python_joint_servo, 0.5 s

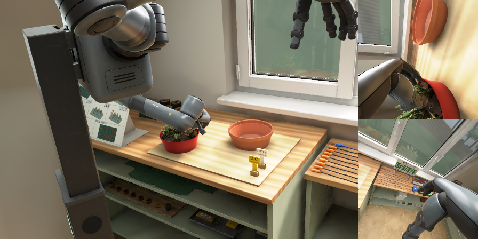R joints 87 146 -72 136 113 -60 12, 383 -449 1361, 0 0 -100, 100 0 0, 96, tips 17 -13 122, 29 106 123, 6 107 125, -18 107 121. L joints 7 28 -61 98 -26 -104 62, 400 207 906, -19 64 -75, -96 -27 1, 38, tips 17 -19 124, 26 -73 125, 6 -74 125, -13 -40 67. Torso joints 845. Base. Camera -189 -998 1520, 37 84 -39, 89 -44 -10
right.servo_j([1.513, 2.554, -1.256, 2.378, 1.964, -1.042, 0.211])
right.gripper.move(0.096)
right.move_thumb(0.017, -0.013, 0.122)
right.move_index(0.029, 0.106, 0.123)
right.move_middle(0.006, 0.107, 0.125)
right.move_ring(-0.018, 0.107, 0.121)
left.servo_j([0.129, 0.494, -1.073, 1.715, -0.454, -1.807, 1.084])
left.gripper.move(0.038)
left.move_thumb(0.017, -0.019, 0.124)
left.move_index(0.026, -0.073, 0.125)
left.move_middle(0.006, -0.074, 0.125)
left.move_ring(-0.013, -0.040, 0.067)
torso.move(0.845)
base.move(0.000, 0.000, 0.000)

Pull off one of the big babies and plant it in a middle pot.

right.move_index(0.029, 0.106, 0.124)
left.servo_j([0.107, 0.515, -1.070, 1.691, -0.458, -1.764, 1.112])
left.gripper.move(0.029)
left.move_index(0.025, -0.064, 0.125)
left.move_middle(0.006, -0.064, 0.125)
left.move_ring(-0.013, -0.040, 0.066)
